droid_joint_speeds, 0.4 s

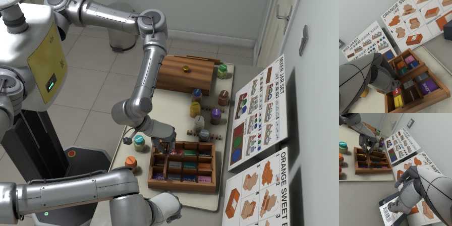R joints 74 92 -76 101 121 -49 -33, 614 -449 198, 0 0 -100, 65 76 0, 31, tips 13 18 134, 17 83 135, 7 47 80, -11 43 71. L joints 94 12 -85 87 -130 88 -73, 575 -159 100, 12 0 -99, -98 -14 -11, 0, tips 17 -43 134, 19 -58 135, 7 -49 68, -11 -46 60. Torso joints 744. Base. Camera 694 -827 1099, -11 64 -76, 99 16 0

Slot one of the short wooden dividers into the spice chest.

[0.00, 0.00, 0.00, 0.00, 0.00, 0.00, 0.00, 0.70, 0.000, 0.000, 0.000, 0.000, 0.000, 0.000, 0.000, 0.000, 0.000, 0.000, 0.000, 0.000, -0.03, 0.00, -0.02, 0.00, -0.03, -0.02, 0.03, 1.00, 0.000, 0.000, 0.000, 0.000, 0.000, 0.000, 0.000, 0.000, 0.000, 0.000, 0.000, 0.000, 0.000, 0.000, 0.000, 0.000]
